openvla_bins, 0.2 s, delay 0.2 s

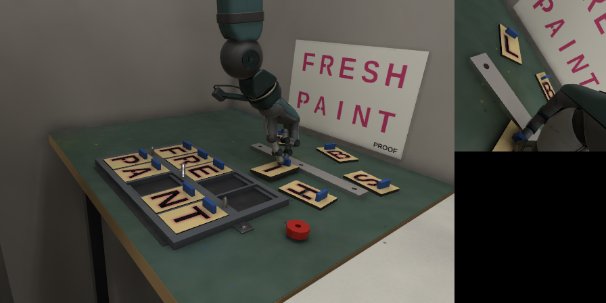R 121 13 702, 9 98 19, 76 -19 62, 0, tips 15 37 124, 17 55 125, 6 45 63. Base. Camera 285, 5 -93 -36

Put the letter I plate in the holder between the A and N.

128 126 127 128 128 128 0 128 128 128 128 128 128 128 128 128 128 128 128
